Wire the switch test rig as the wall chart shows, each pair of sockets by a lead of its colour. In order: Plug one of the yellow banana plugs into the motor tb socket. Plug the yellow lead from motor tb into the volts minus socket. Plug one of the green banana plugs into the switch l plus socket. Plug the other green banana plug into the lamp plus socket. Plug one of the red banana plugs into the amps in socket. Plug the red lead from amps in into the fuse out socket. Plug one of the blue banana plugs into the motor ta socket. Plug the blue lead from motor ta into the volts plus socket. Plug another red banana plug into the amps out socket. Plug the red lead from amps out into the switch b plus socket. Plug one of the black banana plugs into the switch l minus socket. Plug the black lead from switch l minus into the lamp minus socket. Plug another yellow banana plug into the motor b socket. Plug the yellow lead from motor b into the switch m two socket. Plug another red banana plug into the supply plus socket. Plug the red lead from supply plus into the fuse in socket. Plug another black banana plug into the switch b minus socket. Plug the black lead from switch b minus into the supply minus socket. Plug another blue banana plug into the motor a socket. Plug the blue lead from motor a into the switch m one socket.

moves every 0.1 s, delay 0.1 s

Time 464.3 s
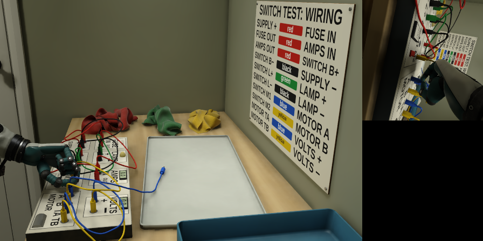C519 R434615451567552448562499579000t514538606i519552609m507546563r489543556l478542551e342588392

R500498499t504495500i499509498m499499508r501498506l501499504
R498496501t503490501i498513500m499499509r500499505l501498505
R492492506t503489502i498513501r500499503
R487486511t501493501i499506500m500499503r500500502
R482478515t501498500i500502500m500500502r500500502l500500502
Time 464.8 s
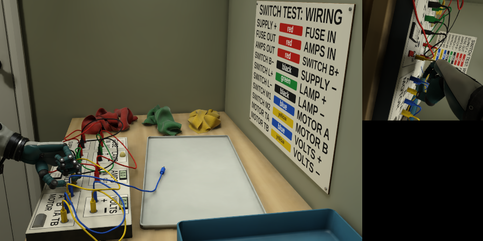C519 R433614451567553448562499579010t518529607i517565608m506543573r490540562l478540556e342588392

R481470515t500501500i500501500r500500502
R486459512500501500500r500500502l500500502
R493451508501502500500i500499500r500500502
R503451505505505502500
R511455502508507504500l501500501
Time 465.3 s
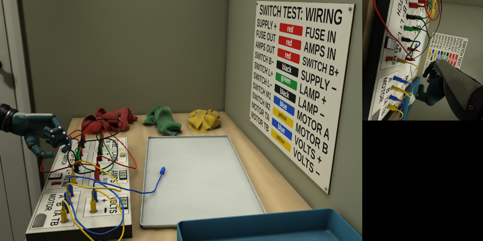C519 R426596457566553448563498578011t518529607i518566608m506543574r490540565l478540559e341591397

R518460500511510505500
R521465499512511506500l500499501
R517473500510509505500
R511481500506506503500
R504491500503503501500
